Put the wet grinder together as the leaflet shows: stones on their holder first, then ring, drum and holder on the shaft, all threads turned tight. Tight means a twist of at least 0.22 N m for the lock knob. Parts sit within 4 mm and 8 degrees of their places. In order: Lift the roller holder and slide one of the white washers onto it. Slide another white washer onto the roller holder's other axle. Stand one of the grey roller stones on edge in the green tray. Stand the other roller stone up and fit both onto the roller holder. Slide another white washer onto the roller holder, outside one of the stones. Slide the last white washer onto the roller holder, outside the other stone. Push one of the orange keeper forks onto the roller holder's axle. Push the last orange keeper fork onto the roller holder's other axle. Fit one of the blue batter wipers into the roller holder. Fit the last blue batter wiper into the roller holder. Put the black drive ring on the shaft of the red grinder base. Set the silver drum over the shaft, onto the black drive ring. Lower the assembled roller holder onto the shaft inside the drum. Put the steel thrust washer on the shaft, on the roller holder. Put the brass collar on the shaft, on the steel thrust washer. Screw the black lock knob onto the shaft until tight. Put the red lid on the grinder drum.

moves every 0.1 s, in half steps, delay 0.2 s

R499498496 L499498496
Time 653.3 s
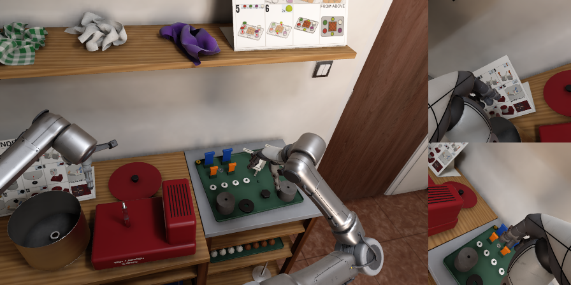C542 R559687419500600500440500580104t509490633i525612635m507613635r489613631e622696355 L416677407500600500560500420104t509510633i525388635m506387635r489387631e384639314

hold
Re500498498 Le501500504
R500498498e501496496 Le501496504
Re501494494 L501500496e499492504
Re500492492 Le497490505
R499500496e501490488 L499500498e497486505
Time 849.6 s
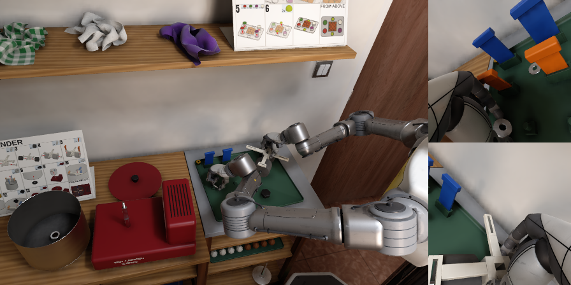C542 R586747509497600498447500585019t515528633i517577635m507548568r489546560e687699515 L525764470488598487573499431015t515471634i517427635m507453580r489457571e536684375

Rt501540482 Lt500499499i500502499
Rt501540482 Lt500495498i500506498m500500498r500499498
Rt501540482 Lt501490497i501509497m500500496r500500497
Rt501540482 Lt501490498r500500497
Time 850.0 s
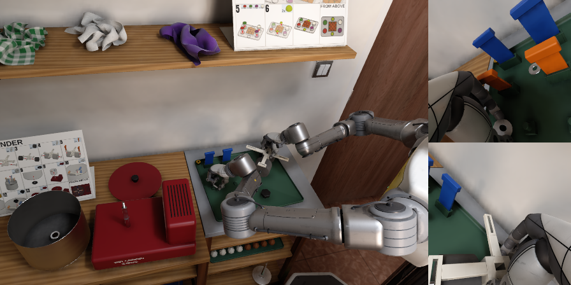C542 R586747509497600498447500585019t515528633i517577635m507548568r489546560e687699515 L525764471488598487573499431013t515470634i517429635m507453580r489457571e536684375

Rt501540482 Lt500491498m500500497r500500497
Rt501540482 Lt500493499m500500497r500500497
Rt501540482 Lt499497500i500503500m500500497r500500497
Rt501540482 Lt499506502i499494502m499500506r500500505
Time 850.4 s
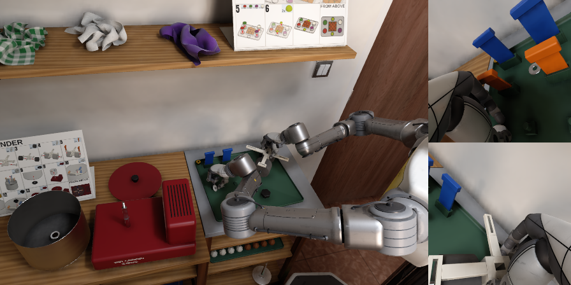C542 R586747509497600498447500585019t515528633i517577635m507548568r489546560e687699515 L525764471488598487573499431000t517461632i518437633m507453575r489456567e536684375

Rt501540482 Lt499503502i499494502
Rt501540482 Lt500501502i499493502r500500505
Rt501540482 Lt500497501
Rt501540482 Lt501495500
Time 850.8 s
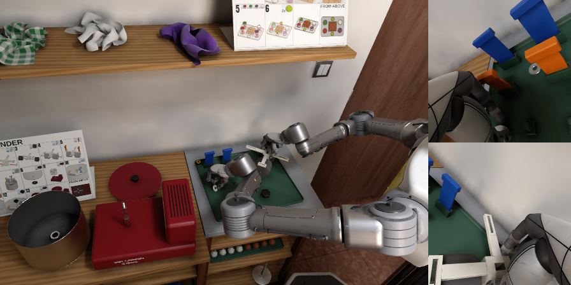C542 R586747509497600498447500585019t515528633i517577635m507548568r489546560e687699515 L525764471488598487573499431005t516464634i517432635m506453580r489457571e536684375

Rt501540482 Lt501494500
Rt501540482 Lt501495500
Rt501540482 Lt501496500
Rt501540482 Lt500499499i500502499
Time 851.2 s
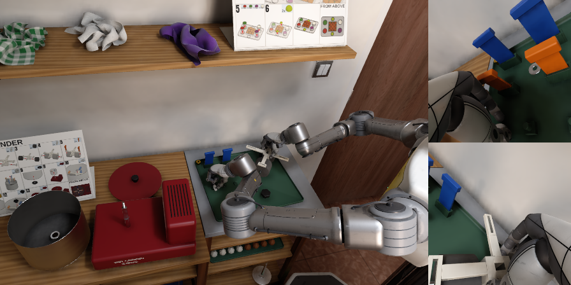C542 R586747509497600498447500585019t515528633i517577635m507548568r489546560e687699515 L525764471488598487573499431000t517458635i517430636m506453580r489457571e536684375

Rt501540482 Lt500495498i500507498m500500499r500500499
Rt501540482 Lt501493497i501510498m500500496r500500497
Rt501540482 Lt500494498i501508498m500500497
Rt501540482 Lt499504500i500499500m500500499r500500499
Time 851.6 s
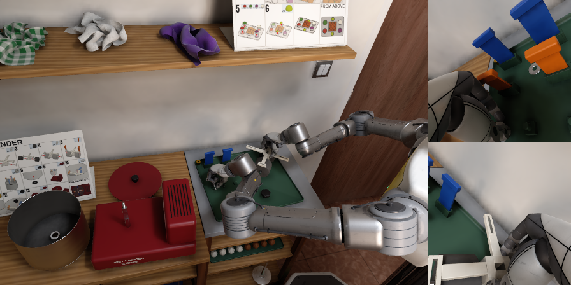C542 R586747509497600498447500585019t515528633i517577635m507548568r489546560e687699515 L525764471488598487573499431000t518454633i517434634m506453579r489457570e536684375

Rt501540482 Lt496519502i499487502m500500502r500500502
Rt501540482 Lt496526502i499482502
Rt501540482 Lm500500502r500500502
Rt501540482
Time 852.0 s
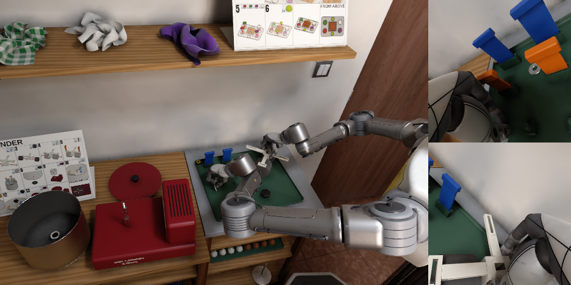C542 R586747509497600498447500585019t515528633i517577635m507548568r489546560e687699515 L525764471488598487573499431006t516463634i517430635m507453579r489457570e536684375

Rt501540482
Rt501540482
Rt501540482
Rt501540482
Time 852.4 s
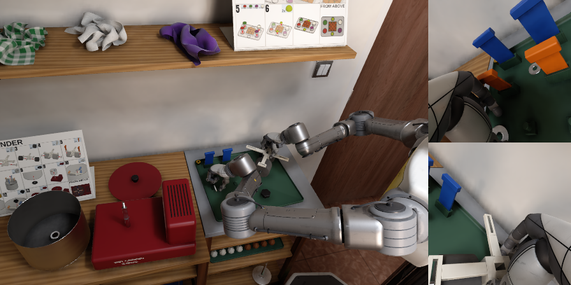C542 R586747509497600498447500585019t515528633i517577635m507548568r489546560e687699515 L525764470488598487573499431026t514478635i517419636m507453580r489457571e536684375

Rt501540482
Rt501540482
Rt501540482
Rt501540482
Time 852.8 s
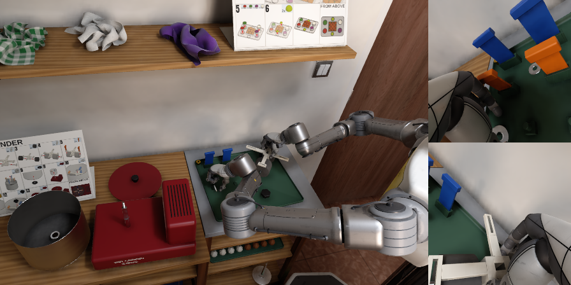C542 R586747509497600498447500585019t515528633i517577635m507548568r489546560e687699515 L525764470488598487573499431026t514479635i517419636m507453580r489457571e536684375

Rt501540482
Rt501540482
Rt501540482 L501496496
Rt501540482 L501492496
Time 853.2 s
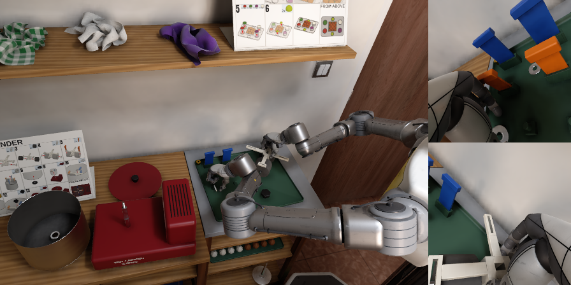C542 R586747509497600498447500585019t515528633i517577635m507548568r489546560e687699515 L525764471488598487573499431026t514479635i517419636m507453580r489457571e536684375

Rt501540482 L502486499
Rt501540482 L502480499
Rt501540482 L503478497e496486507
Rt501540482 L503476497e496484507
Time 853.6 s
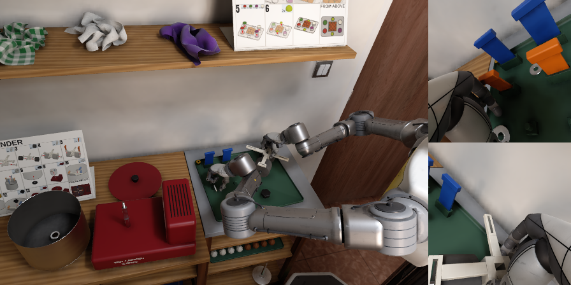C542 R586747509497600498447500585019t515528633i517577635m507548568r489546560e687699515 L525763471488598487573500431026t514479635i517419636m507453580r489457571e536683375

Rt501540482 L503478497e498490508
Rt501540482 L503482497e499492506
Rt501540482 L503488497
Rt501540482 L502492499
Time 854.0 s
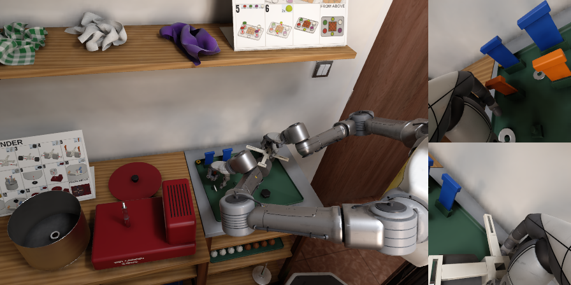C542 R586747509497600498447500585019t515528633i517577635m507548568r489546560e687699515 L525759471488598487573500431026t514479635i517419636m507453580r489457571e534680375

Rt501540482
Rt501540482
Rt501540482
Rt501540482 L501498494
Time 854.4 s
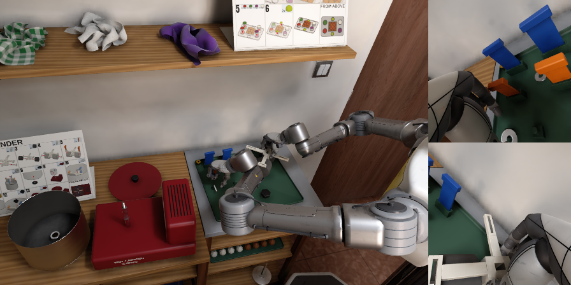C542 R586747509497600498447500585019t515528633i517577635m507548568r489546560e687699515 L525758471488598487573499431026t514479635i517419636m507453580r489457571e534680375

Rt501540482 L503496488
Rt501540482 L501494480
Rt501540482 L502494469
Rt501540482 L501496463
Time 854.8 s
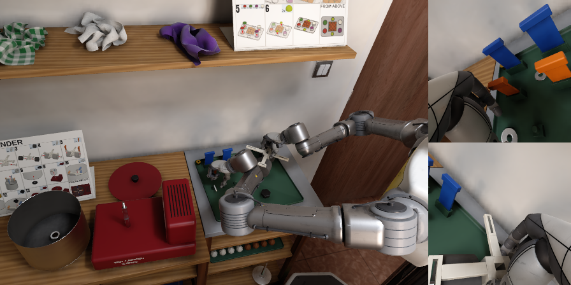C542 R586747509497600498447500585019t515528633i517577635m507548568r489546560e687699515 L526757469488598487573500431026t514479635i517419636m507453580r489457571e534680373

Rt501540482 L501498463
Rt501540482 L500502469
Rt501540482 L503510480
Rt501540482 L503512488
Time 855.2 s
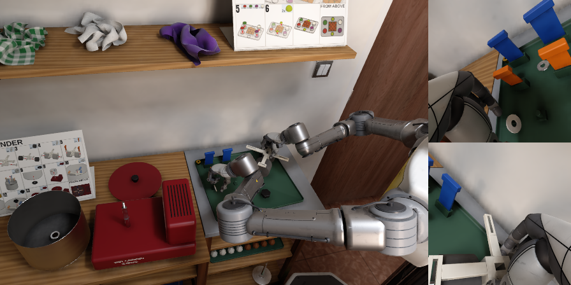C542 R586747509497600498447500585019t515528633i517577635m507548568r489546560e687699515 L525757463488598487573500431026t514479635i517419636m507453580r489457571e532680367

Rt501540482 L504508493
Rt501540482 L507502498
Rt501540482 L512498501
Rt501540482 L516496502
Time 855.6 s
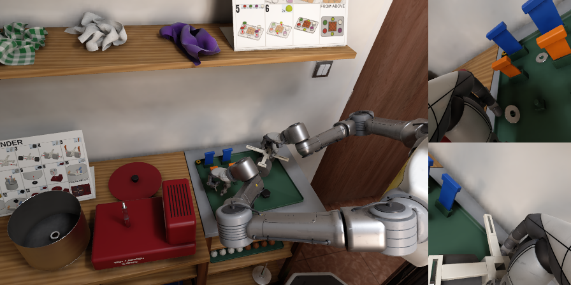C542 R586747509497600498447500585019t515528633i517577635m507548568r489546560e687699515 L526760461488598487573499431026t514479635i517419636m507453580r489457571e532681366

Rt501540482 L518496503
Rt501540482 L518496503
Rt501540482 L516492502
Rt501540482 L514486502e500492515
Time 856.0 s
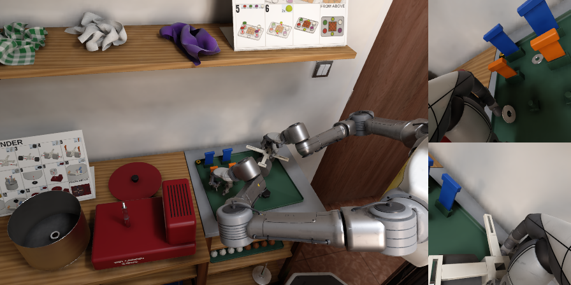C542 R586747509497600498447500585019t515528633i517577635m507548568r489546560e687699515 L529760462488598487573500431026t514479635i517419636m507453580r489457571e533682368

Rt501540482 L510478502
Rt501540482 L505474503
Rt501540482 L504478501
Rt501540482 L502484499
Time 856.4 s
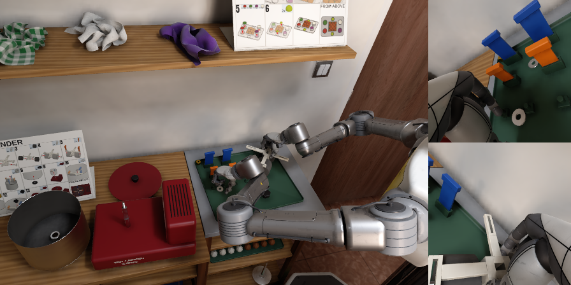C542 R586747509497600498447500585019t515528633i517577635m507548568r489546560e687699515 L531757463488598487573500431026t514479635i517419636m507453580r489457571e532680369

Rt501540482
Rt501540482
Rt501540482
Rt501540482
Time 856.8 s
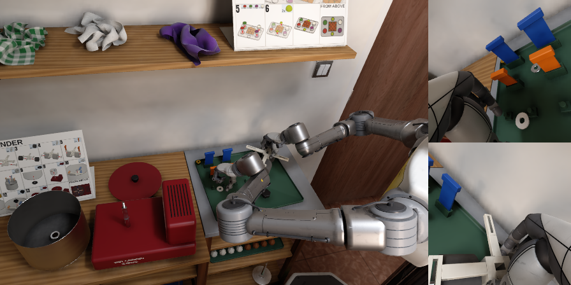C542 R586747509497600498447500585019t515528633i517577635m507548568r489546560e687699515 L531755463488598487573499431026t514479635i517419636m507453580r489457571e532679369

Rt501540482
Rt501540482 Lt500501500
Rt501540482 Lt499505501i499494501
Rt501540482 Lt497515501i499483501
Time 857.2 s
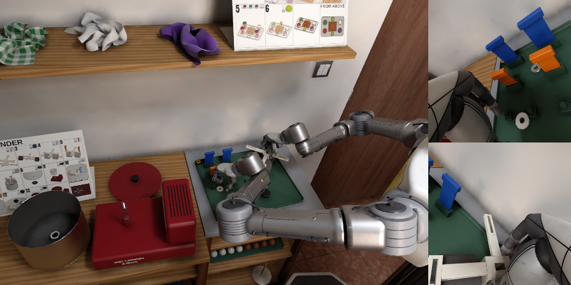C542 R586747509497600498447500585019t515528633i517577635m507548568r489546560e687699515 L531755463488598487573499431026t514479635i517419636m507453580r489457571e532679369

Rt501540482 Lt496524500i500475500
Rt501540482 Lt496525498i501476498
Rt501540482 Lt498517497i501485497
Rt501540482
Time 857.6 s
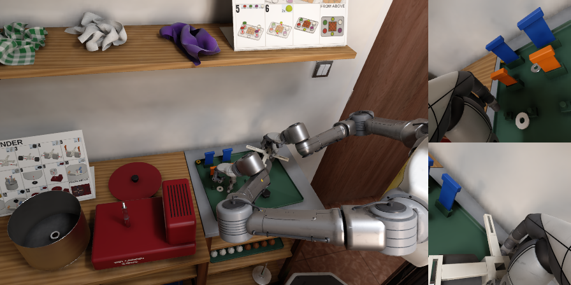C542 R586747509497600498447500585019t515528633i517577635m507548568r489546560e687699515 L531755463488598487573499431056t510498636i516398637m507453580r489457571e532679369

Rt501540482
Rt501540482
Rt501540482 Lt501496501i500501500
Rt501540482 Lt501493501i500504501
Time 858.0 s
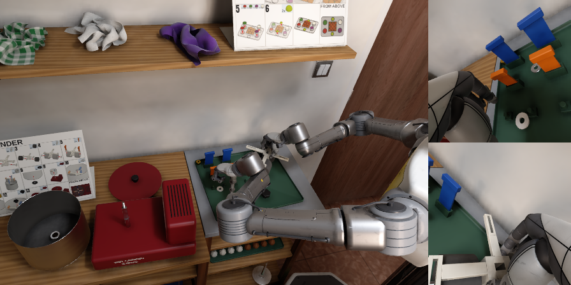C542 R586747509497600498447500585019t515528633i517577635m507548568r489546560e687699515 L531755463488598487573499431072t509510633i517390635m507453580r489457571e532679369

Rt501540482 L500496498502502500500t502490501i500507500
Rt501540482 L500496500502508499500t502490500i500507499
Rt501540482 L500498498502512499500t502490500
Rt501540482 L499500498505512497500t502490496i500506499
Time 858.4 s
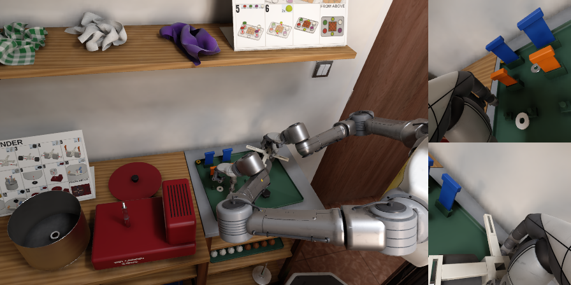C542 R586747509497600498447500585019t515528633i517577635m507548568r489546560e687699515 L531754464488599488571500429057t510499634i517400636m507453580r489457571e532679368

Rt501540482 L496502499505512497500t502490493i499508496
Rt501540482 L496504499505512497500t503490490i500510493
Rt501540482 L498504500505512497500t503490491i500510490
Rt501540482 L498504501505512497500t502491495i500509492
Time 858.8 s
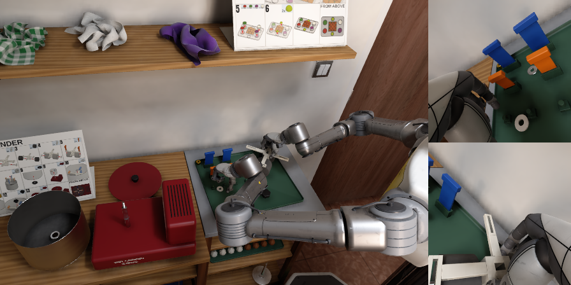C542 R586747509497600498447500585019t515528633i517577635m507548568r489546560e687699515 L530755464489599491564500423038t513486627i516410632m507453580r489457571e531679365

Rt501540482 L496504501503514497500t500498498
Rt501540482 L496506499503514497500i500504498
Rt501540482 L496506501505512497500i501503500
Rt501540482 L498506501505512497500t500499500i500503500
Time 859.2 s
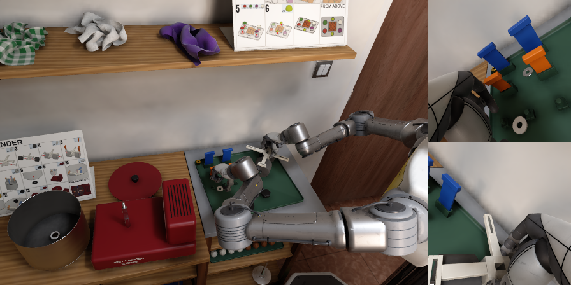C542 R586747509497600498447500585019t515528633i517577635m507548568r489546560e687699515 L529757465491599494557501418027t515479622i516419624m507453580r489457571e531679363

Rt501540482 L498506501503514497500i500502500
Rt501540482 L498508500503512497500t501496500e498494500
Rt501540482 L496508501505512497500
Rt501540482 L496508501505512497500t500500499i500501500
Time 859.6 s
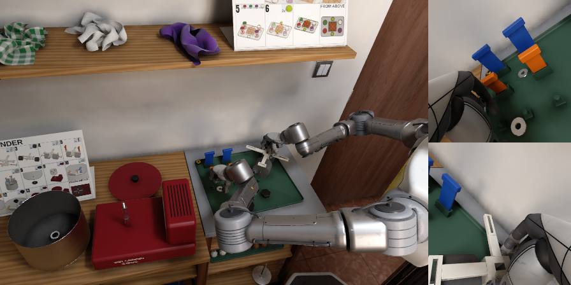C542 R586747509497600498447500585019t515528633i517577635m507548568r489546560e687699515 L528759466492600497549501413026t515480622i517422624m507453580r489457571e530678362

Rt501540482 L496508499503512495500t500497499i501504499m500500499r500500499
Rt501540482 L498506500503512495500t500499500i500500499m500500501r499500500
Rt501540482 L498506501503512497500i500499500m500500501r500500501
Rt501540482 L498508500503512497500m500500501r500500501
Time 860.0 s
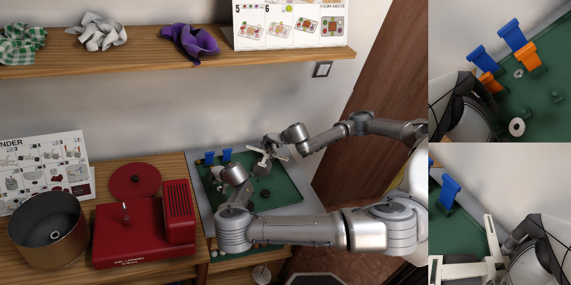C542 R586747509497600498447500585019t515528633i517577635m507548568r489546560e687699515 L527761467495600500541502409022t515477622i517424623m507453580r489457571e530678361

Rt501540482 L498506500503512497500
Rt501540482 L500504498503508497500
Rt501540482 L500502498500506498500
Rt501540482
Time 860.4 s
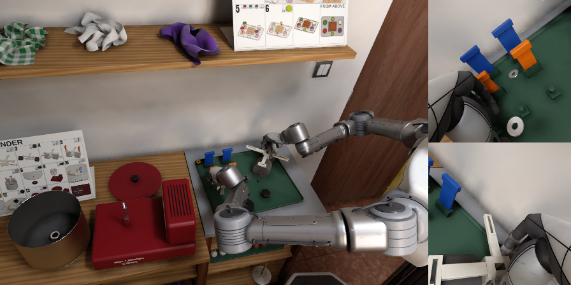C542 R586747509497600498447500585019t515528633i517577635m507548568r489546560e687699515 L526763467498600502533503406023t515477622i517422623m507453581r489457572e530678360

Rt501540482
Rt501540482
Rt501540482
Rt501540482
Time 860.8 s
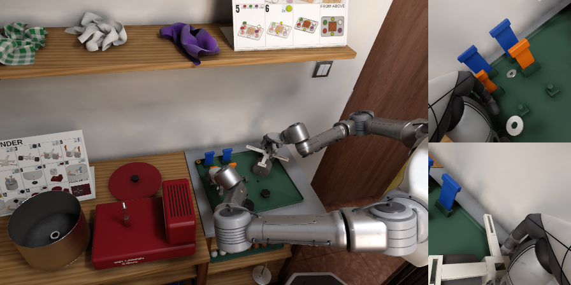C542 R586747509497600498447500585019t515528633i517577635m507548568r489546560e687699515 L526764467499600502531502405023t515477622i517422623m507453581r489457572e530677361

Rt501540482
Rt501540482
Rt501540482 L502498499
Rt501540482 L506502500
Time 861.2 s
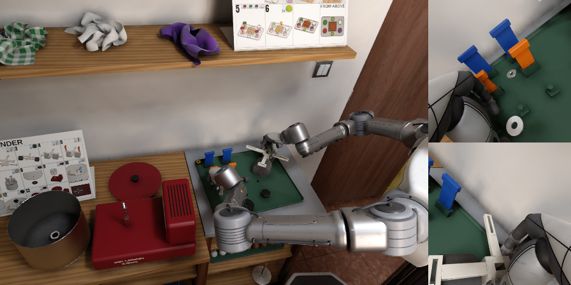C542 R586747509497600498447500585019t515528633i517577635m507548568r489546560e687699515 L526764467499600502531502405023t515477622i517422623m507453581r489457572e530677361

Rt501540482 L511510499
Rt501540482 L515516500
Rt501540482 L516516502
Rt501540482 L514512502
